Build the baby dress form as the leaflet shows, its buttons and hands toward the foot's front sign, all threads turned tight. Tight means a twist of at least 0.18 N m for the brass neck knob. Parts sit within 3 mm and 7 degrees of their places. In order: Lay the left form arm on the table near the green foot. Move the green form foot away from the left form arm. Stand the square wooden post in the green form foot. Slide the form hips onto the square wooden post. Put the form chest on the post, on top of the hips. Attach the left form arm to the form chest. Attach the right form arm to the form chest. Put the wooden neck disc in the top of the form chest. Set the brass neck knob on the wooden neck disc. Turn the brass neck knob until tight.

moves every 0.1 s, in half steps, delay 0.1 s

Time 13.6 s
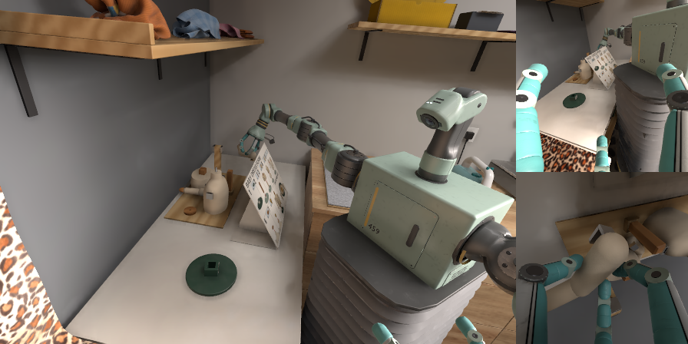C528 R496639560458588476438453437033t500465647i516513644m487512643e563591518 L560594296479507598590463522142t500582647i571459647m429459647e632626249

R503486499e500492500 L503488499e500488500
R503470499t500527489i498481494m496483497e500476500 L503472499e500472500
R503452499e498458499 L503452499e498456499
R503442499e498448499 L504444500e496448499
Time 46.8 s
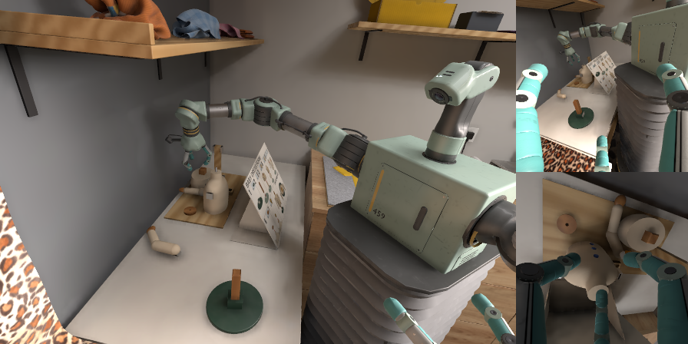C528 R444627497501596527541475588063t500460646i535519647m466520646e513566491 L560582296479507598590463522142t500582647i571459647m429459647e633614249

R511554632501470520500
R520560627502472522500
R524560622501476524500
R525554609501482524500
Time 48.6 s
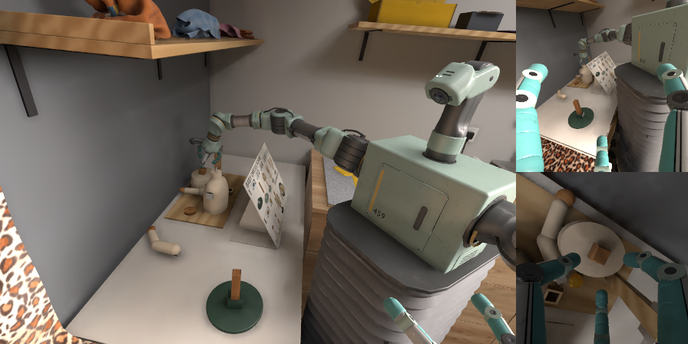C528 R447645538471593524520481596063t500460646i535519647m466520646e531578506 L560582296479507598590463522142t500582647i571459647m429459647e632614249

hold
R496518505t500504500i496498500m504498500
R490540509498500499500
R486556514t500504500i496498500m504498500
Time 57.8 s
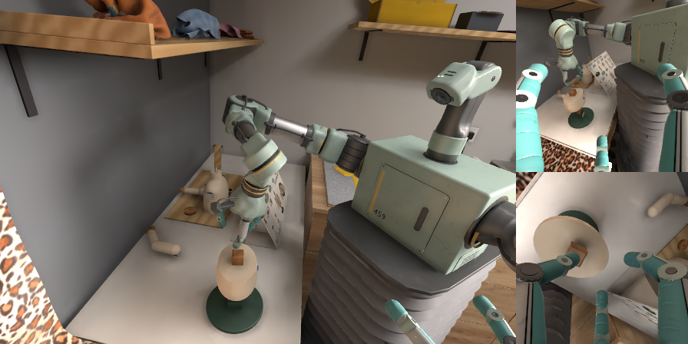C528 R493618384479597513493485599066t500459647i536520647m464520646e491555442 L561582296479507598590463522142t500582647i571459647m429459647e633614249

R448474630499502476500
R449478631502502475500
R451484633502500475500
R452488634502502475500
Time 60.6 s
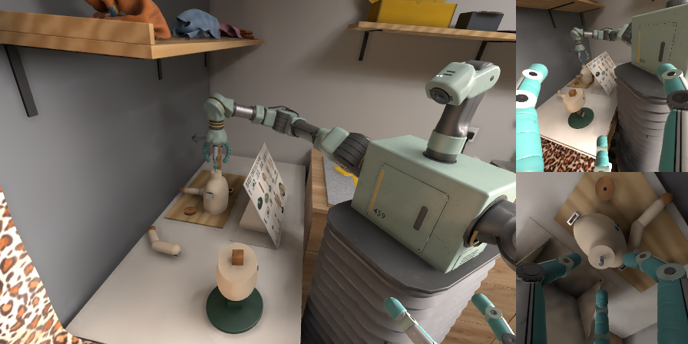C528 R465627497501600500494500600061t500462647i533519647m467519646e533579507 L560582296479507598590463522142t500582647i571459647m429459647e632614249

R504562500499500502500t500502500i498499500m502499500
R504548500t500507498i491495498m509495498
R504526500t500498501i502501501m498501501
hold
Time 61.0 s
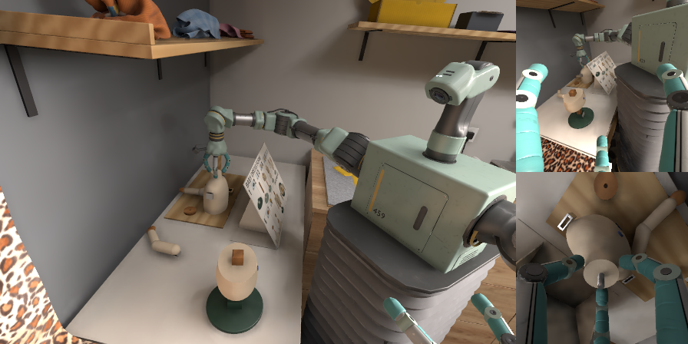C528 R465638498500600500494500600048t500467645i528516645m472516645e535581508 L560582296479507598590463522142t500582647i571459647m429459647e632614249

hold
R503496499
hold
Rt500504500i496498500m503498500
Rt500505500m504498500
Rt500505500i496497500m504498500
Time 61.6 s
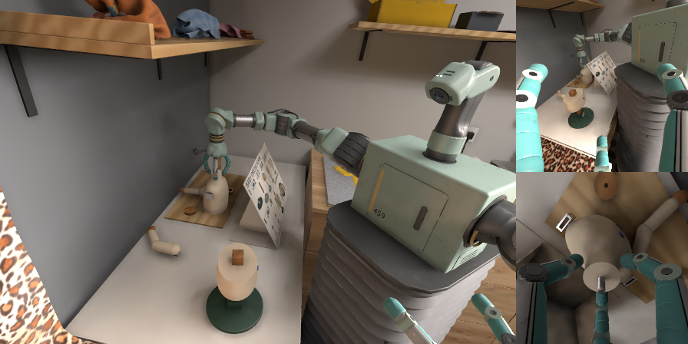C528 R465639497500600500494500600054t500465647i530518647m469518646e535581508 L560582296479507598590463522142t500582647i571459647m429459647e632614249

Rt500505500i496497500m504498500
Rt500505500i496497500m504498500
Rt500500499i499500500m504498500
Rt500502499i498499499m500499500
Rt500508497i491495496m507495497
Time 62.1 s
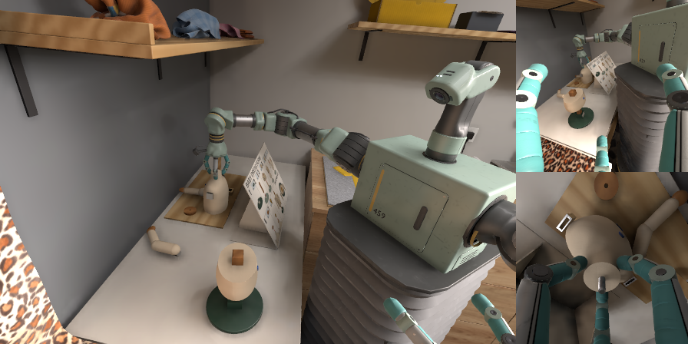C528 R465639497500600500494500600044t500469647i526515647m475515647e535581508 L560582296479507598590463522142t500582647i571459647m429459647e632614249

Rt500514496i484491494m514492494
Rt500517494i480488491m519489491
R503494499
R503484499
R501472496500502500500
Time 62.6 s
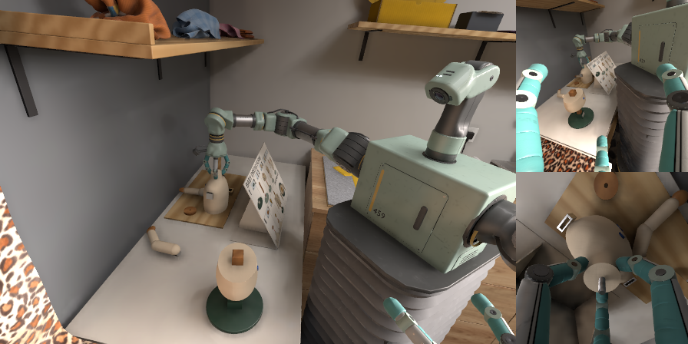C528 R465639497500600500494500600041t500472646i524515646m475514646e535581508 L560582296479507598590463522142t500582647i571459647m429459647e632614249

R496462479504510501500
R489456452506520502500
R481452419509536506500
R478448394509548510500
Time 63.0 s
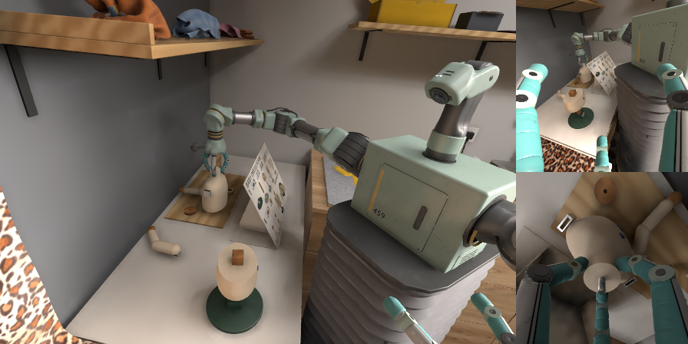C528 R464633493499600502501498600041t500472646i524515646m475514646e533579507 L560582296479507598590463522142t500582647i571459647m429459647e632614249

R481446376508562512500
R489444368503570514500
R498444366500578515500
R506442367498582516500
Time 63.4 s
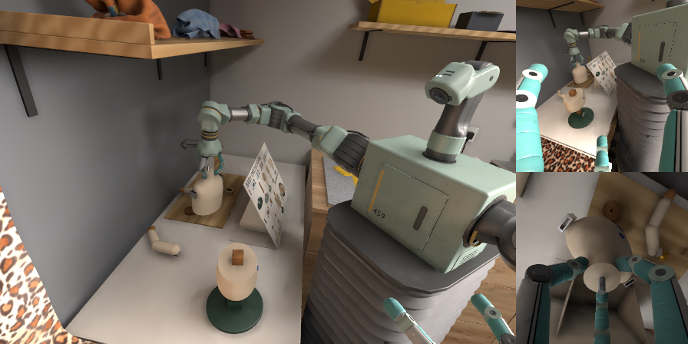C528 R460625472494600507537495593041t500472646i524515646m475514646e526572503 L560582296479507598590462522142t500582647i571459647m429459647e632614249

R516440369494586515500
R524436372491590516500
R533434375487592516500
R542430381487594516500
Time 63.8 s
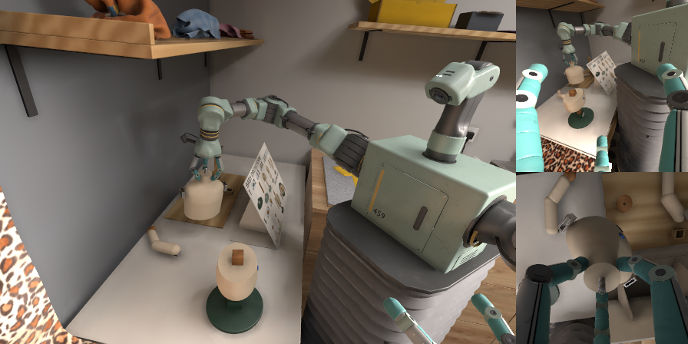C528 R462615450489599509578503563041t500472646i524515646m475514646e518565496 L560582296479507598590463522142t500582647i571459647m429459647e632614249

R550426387483594515500
R554424392482594512500i482487491m519490491
R558420398480592511500
R561418402479592509500
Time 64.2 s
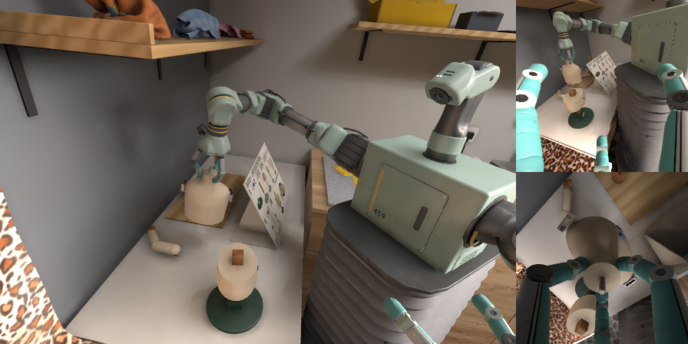C528 R470603430485599507598514512041t500472646i525514646m476515646e512559488 L560582296479507598590463522142t500582647i571459647m429459647e633614249

R565416403480592507500
R567416404480592503500
R568418402481590499500
R567422398480588496500
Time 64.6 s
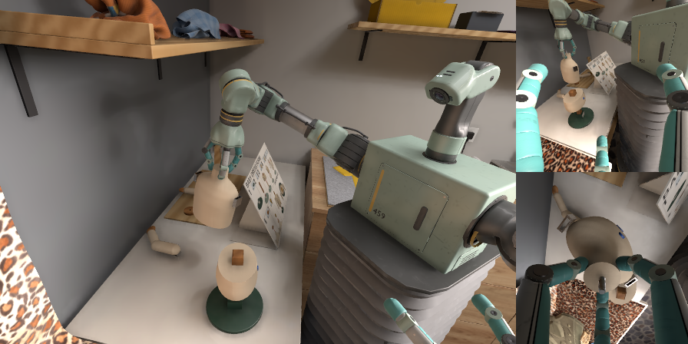C528 R480589413484599504589516458041t500472646i525514646m476515646e506551478 L560582296479507598590463522142t500582647i571459647m429459647e633614249

R564436390483584493500
R559452381484580491500
R548478375488574487500
R538498373491566485500
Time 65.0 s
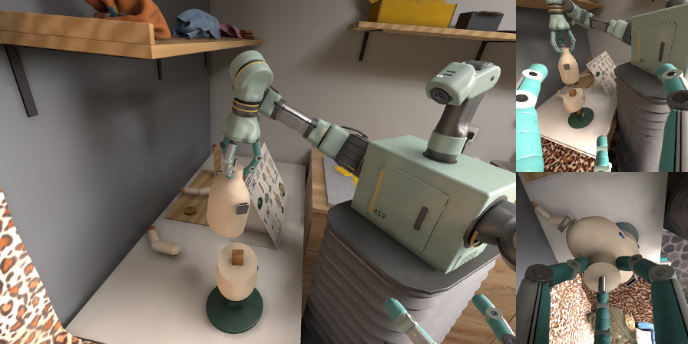C528 R491579393489599501559508419041t500472646i525514646m476515646e500544461 L561582296479507598590463522142t500582647i571459647m429459647e633614249

R526518388494554483500
R517524410495542485500
R508520447497526490500
R505508478
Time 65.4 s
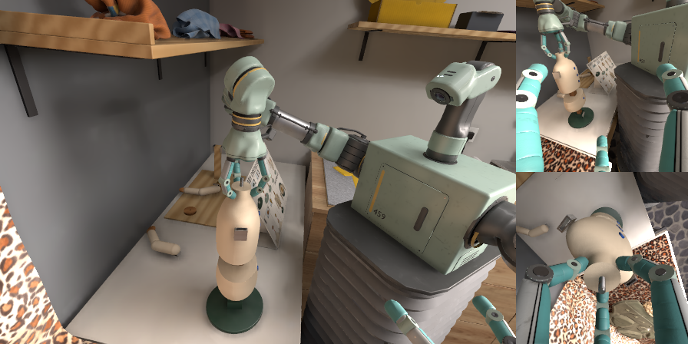C528 R496582374499600501531501405041t500472646i525514646m476515646e493547441 L560582296479507598590463522142t500582647i571459647m429459647e633614249

Ri481489491m518489492
hold
hold
hold
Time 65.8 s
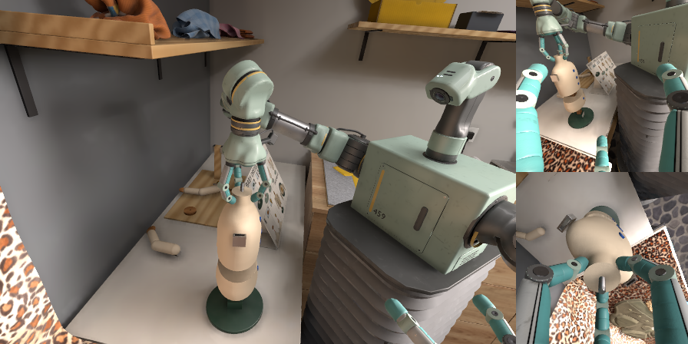C528 R496583372500600500528500404041t500472646i525514646m476514646e492549438 L561582296479507598590463522142t500582647i571459647m429459647e633614249

hold
R500498504
R500498506
hold
hold
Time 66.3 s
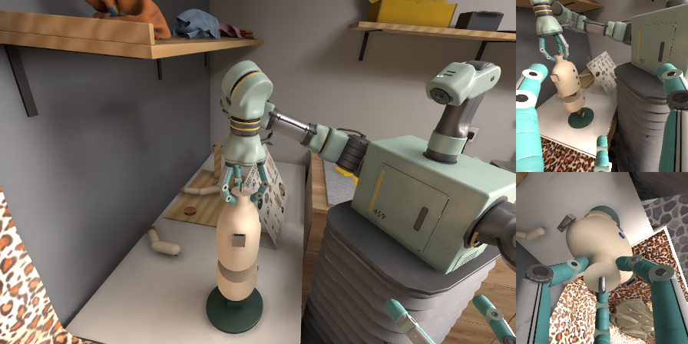C528 R495583373500600500528500404041t500472646i525514646m476514646e492549438 L561582296479507598590463522142t500582647i571459647m429459647e633614249

hold
R503504503
R503512503503502499500
R503516503
R501516503
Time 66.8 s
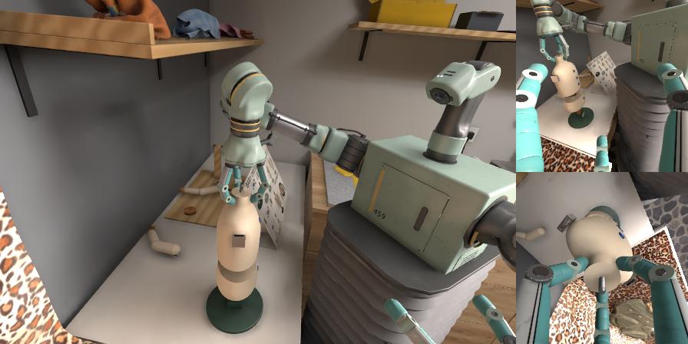C528 R496584373500600501528501404041t500472646i525514646m476514646e492550438 L561582296479507598590463522142t500582647i571459647m429459647e633614249

R501518503
R501522503
R501526503
R501528503
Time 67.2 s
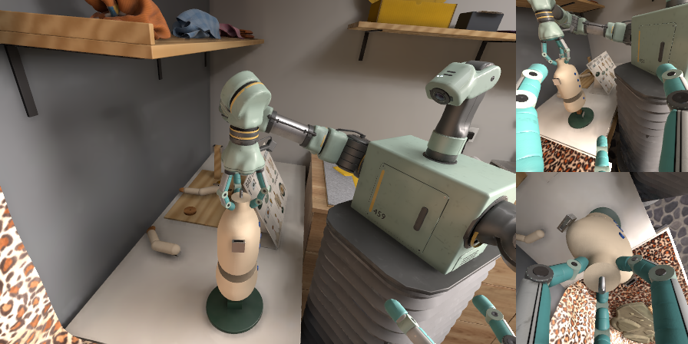C528 R496588373500600502527501404041t500472646i525514646m476514646e491552438 L561582296479507598590463522142t500582647i571459647m429459647e633614249

R501528503
R503522503
R503514503
hold
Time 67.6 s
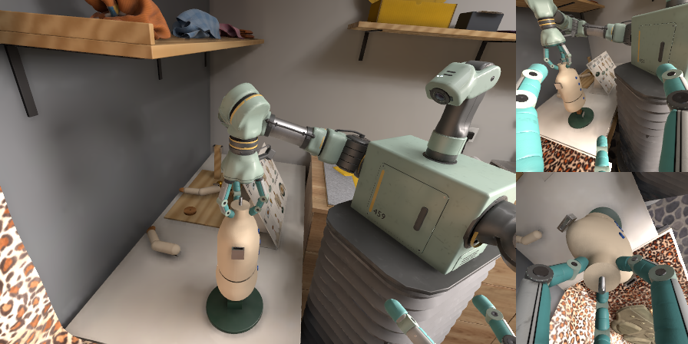C528 R495593373500600502527501404041t500472646i525514646m476514646e490556439 L561582296479507598590463522142t500582647i571459647m429459647e633614249

hold
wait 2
Rt500508498i490494497m509494497
R501494503t500499500i499500500m501500500
R502480501t500499500i501501500m499501500
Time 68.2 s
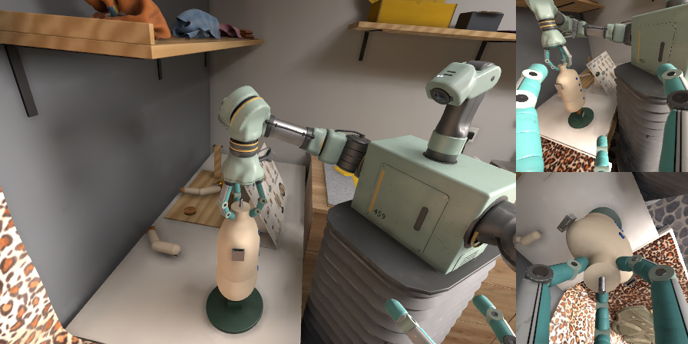C528 R496594373500600501527501404041t500472646i525514646m476514646e490557439 L561582296479507598590463522142t500582647i571459647m429459647e633614249

R501466503t500498500i502501500m498501500
R500452504t500497500i503502500m497502500
R498450514499498502500t500492500i507504500m493504500
R488460540499492504500t500489500i509505500m491505500
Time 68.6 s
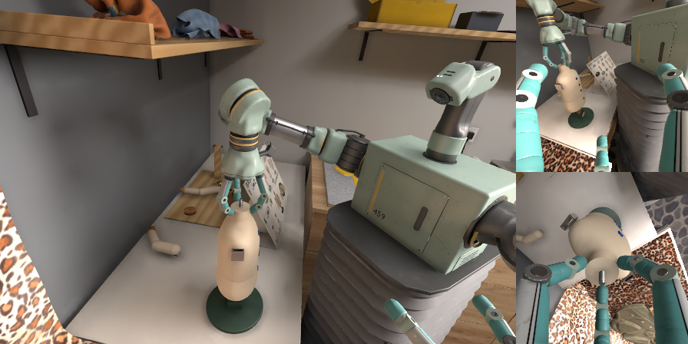C528 R496590373500600501527501404046t500469647i527516647m473516646e491553439 L561582296479507598590463522142t500582647i571459647m429459647e633614249

R476476570500486506500i508504500m492504500
R460500598501478509500
R448520608504472510500
R435546603510466508500i501501500
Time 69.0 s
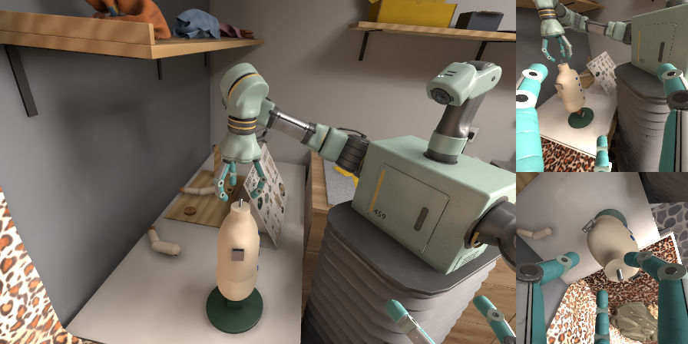C528 R492585382497600501534502406067t500458647i536520647m465521646e494549448 L561582296479507598590463522142t500582647i571459647m429459647e633614249

R430568588512464507500
R427586570517460507500
R428598555519460507500
R428606544520458508500
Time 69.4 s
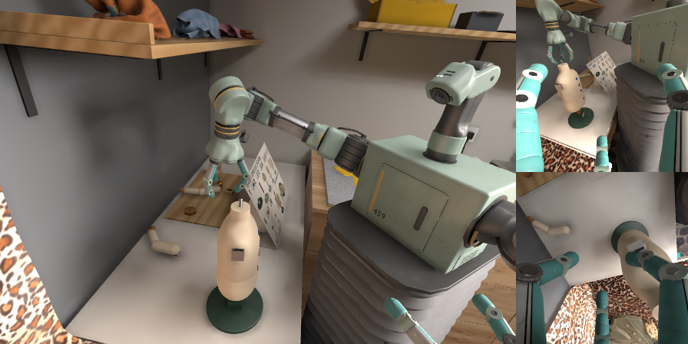C528 R480596398492599506553509415068t500458647i537521647m464521646e497554462 L561582296479507598590463522142t500582647i571459647m429459647e633614249

R431610537520458510500
R433612533519458512500
R435614532519458512500
R438614531516460513500
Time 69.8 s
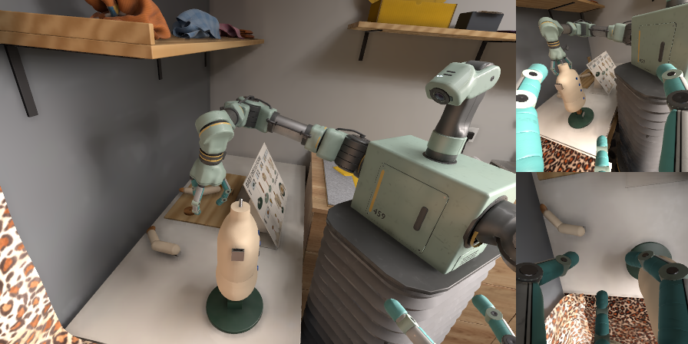C528 R467615406484598515571522433068t500458647i537521647m464521646e496561464 L560582296479507598590463522142t500582647i571459647m429459647e633614249

R440616532516462515500
R441616534512466518500
R443616535511470522500
R443614533508478523500
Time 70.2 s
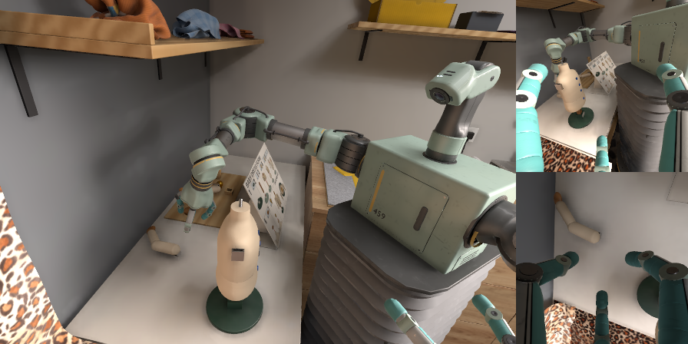C528 R456635411473594519582533454068t500458647i537521647m464521646e496571466 L561582296479507598590463522142t500582647i571459647m429459647e633614249

R445610530506488522500
R451596525504494521500
R460578518501498518500
R477546510
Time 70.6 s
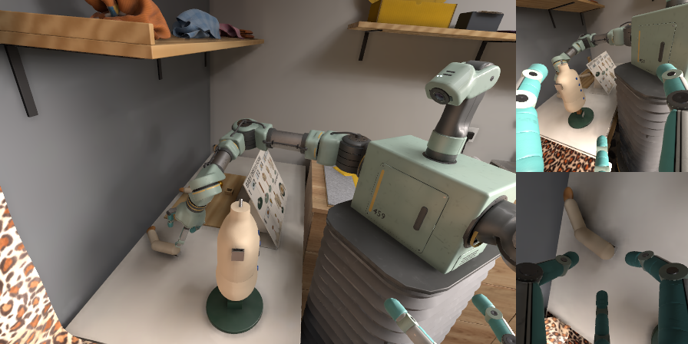C528 R445654416459589520581545464068t500458647i537521647m464521646e496581467 L561582296479507598590463522142t500582647i571459647m429459647e633614249

R490520504500500506500
hold
hold
hold
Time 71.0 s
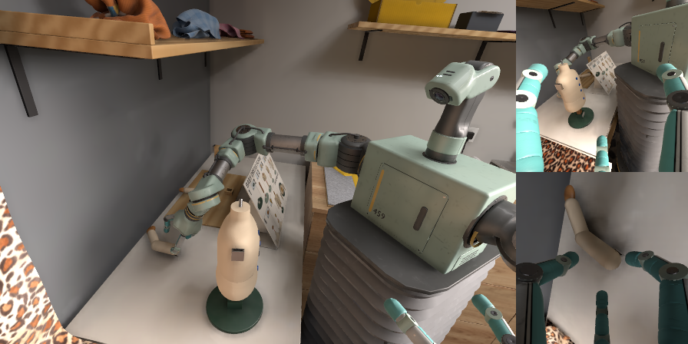C528 R442661418455587520579550464068t500458647i537521647m464521646e496585466 L560582296479507598590463522142t500582647i571459647m429459647e633614249

hold
hold
R502496501
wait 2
R493516506500496500500t500505500i496497500m504498500
R485534511500492500500
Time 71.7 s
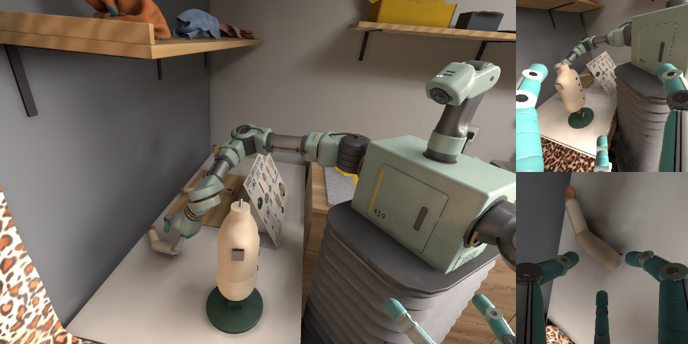C528 R442661418455587520579550464068t500458647i537521647m464521646e496585466 L561582296479507598590463522142t500582647i571459647m429459647e633614249

R479548515500492500500t500501500i499499500m501499500
R478548513t500505499i494497499m506496499e498522488
R480540511t500501500i498499500m501499500
R484532508t500504499i496498499m504498499
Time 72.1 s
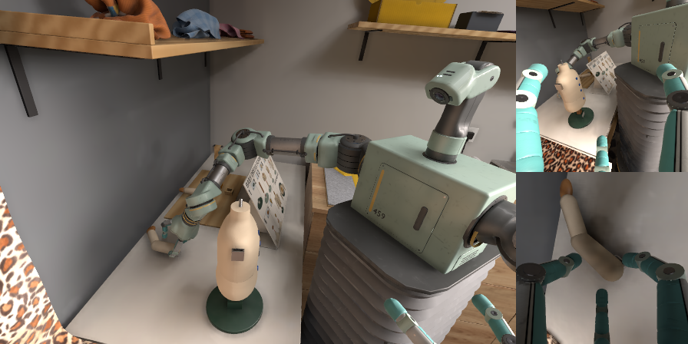C528 R438669420454587519580550467057t500463646i532518646m468518646e497589466 L560582296479507598590463522142t500582647i571459647m429459647e633614249

R491518505t500499500i501501500m499501500
hold
Rm498501501
hold
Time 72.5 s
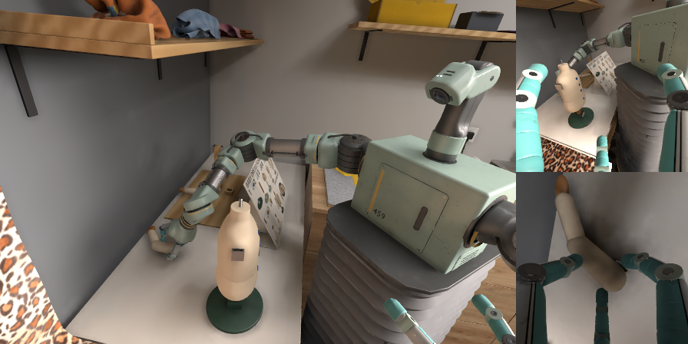C528 R436672420454587519580550467058t500463646i532518646m468518646e496591465 L561582296479507598590463522142t500582647i571459647m429459647e633614249

hold
Ri498499501m502499501
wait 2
Ri498499501m502499501
Ri498499501m502499501
Ri498499501m502499501
Ri498499501m502499501
Ri498499501m502499501
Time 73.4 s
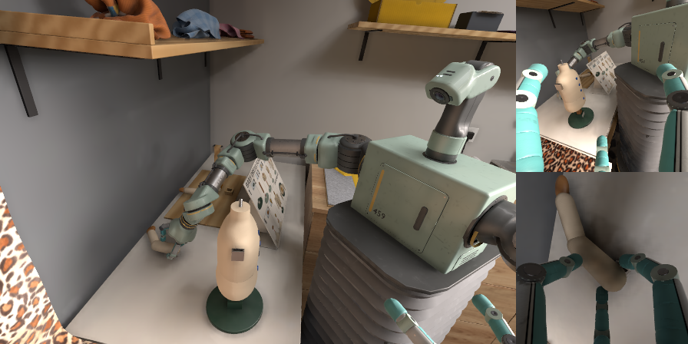C528 R436672420454587519580550467053t500463646i529517648m471517648e496591465 L561582296479507598590463522142t500582647i571459647m429459647e633614249

Ri498499501m502499501
Ri498499501m502499501
Ri498499501m503499501
Ri498498501m503499501
Ri498498501m502498501
Ri497499501m502498501
R503494499
R515472495497498492500i496500500m504499500
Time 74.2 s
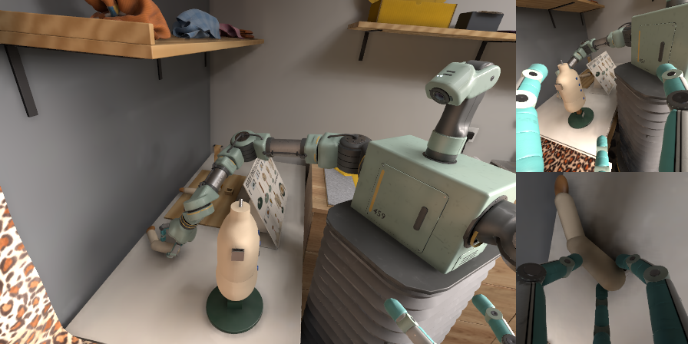C528 R436672420454587519580550467048t500463646i526514651m474514651e496591465 L561582296479507598590463522142t500582647i571459647m429459647e633614249

R530446490493498484500i495500500
R551422482490498477500m505499499
R565414477490500472500
R560408479487500467500i496499499
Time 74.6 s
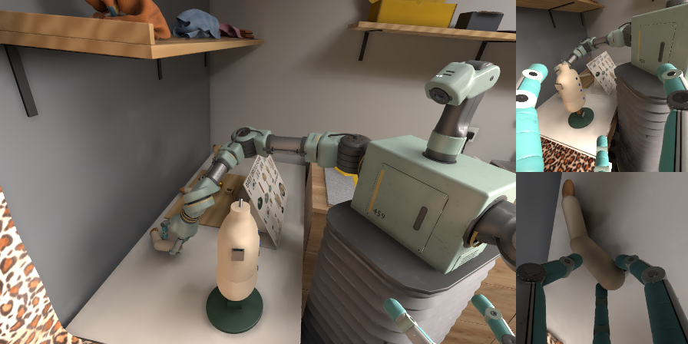C528 R440665419460590516584543467048t500463646i525515652m474514652e497587467 L560582296479507598590463522142t500582647i571459647m429459647e633614249

R538406487486500464500
R489412506486500464500
R443424522486500464500
R415442535487500469500
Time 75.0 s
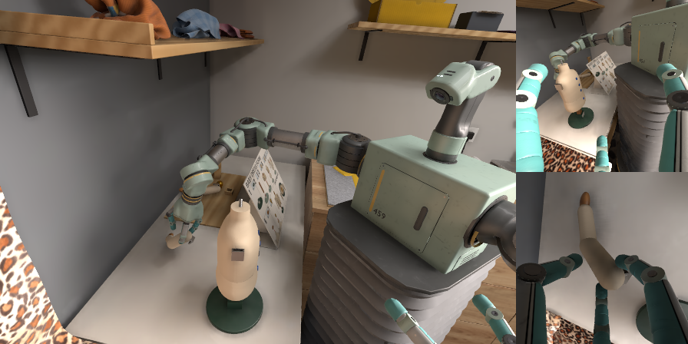C528 R448650416479597508591523464048t500463646i525514652m474514652e497579470 L561582296479507598590463522142t500582647i571459647m429459647e633614249

R410456537488500471500
R415470535491500479500
R419476534494500487500
R442470526
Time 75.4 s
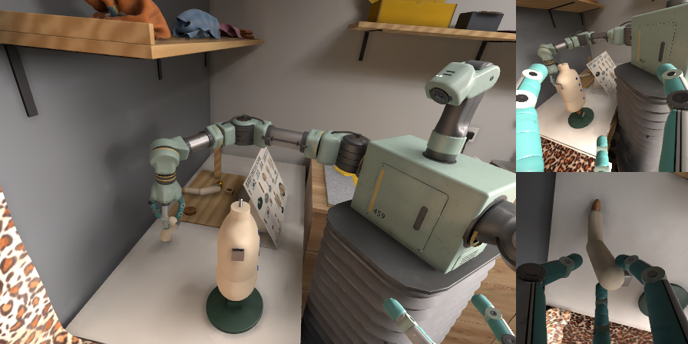C528 R433642421497600501593503463047t500463646i525514652m474514652e493575461 L560582296479507598590463522142t500582647i571459647m429459647e633614249

R467454517499500497500
R490454509
hold
R504488501
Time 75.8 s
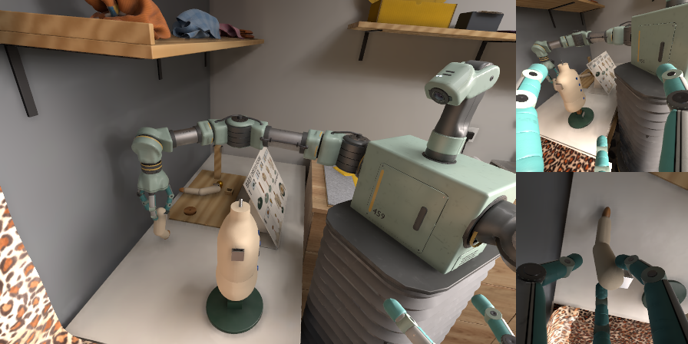C528 R425636425500600499593500463047t500463646i525514652m474514652e491572453 L560582296479507598590463522142t500582647i571459647m429459647e633613249

hold
hold
R517472496500514500500t500504500i487493495m513493495
R534446490500530500500
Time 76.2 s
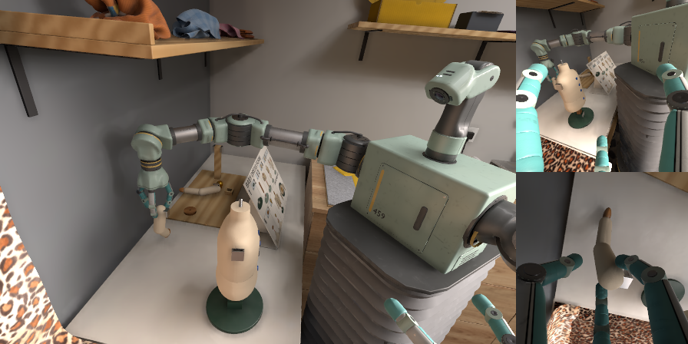C528 R426635425500600500593500463047t500463646i525514652m474514652e491572453 L560582296479507598590463522142t500582647i571459647m429459647e633613249

R566420481499550497500t500504500
R593416473497564497500t500504500i488497496m512497496
R613416466495572496500t500504500i489498496m511498496
R622422461495576496500t500504500
